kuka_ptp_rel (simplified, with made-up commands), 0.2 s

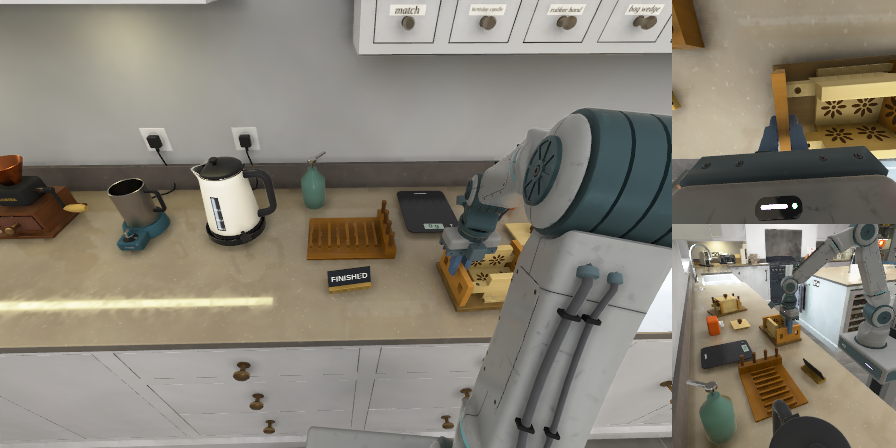R joints 15 19 1 112 0 49 -22, 494 -103 74, 0 0 -100, 16 -99 0, 14. Torso joints 523. Base. Camera 8 156 622, 75 6 -65, 7 -100 0

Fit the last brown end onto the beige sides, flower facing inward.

PTP_REL {A1 0.36, A2 0.25, A3 -0.11, A4 -0.38, A5 0.03, A6 0.14, A7 -0.49}
GRIP(0.0)
